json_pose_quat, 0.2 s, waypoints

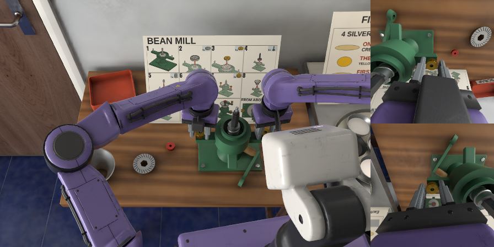R 432 -129 133, 0 0 -100, -2 100 0, 34. L 465 60 133, 0 0 -100, 35 94 0, 34. Base. Camera -34 160 979, 54 -6 -84, -16 -99 -3
{"right": {"position": [0.432, -0.129, 0.133], "rotation": [0.000, -0.008, 1.000, -0.002], "gripper": 0.034}, "left": {"position": [0.465, 0.060, 0.133], "rotation": [0.000, -0.176, -0.984, -0.002], "gripper": 0.034}, "base": [0.000, 0.000, 0.000]}

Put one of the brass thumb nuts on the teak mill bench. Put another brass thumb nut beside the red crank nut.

{"right": {"rotation": [0.000, 0.318, 0.948, -0.002]}, "left": {"rotation": [0.000, -0.487, -0.874, -0.002]}}
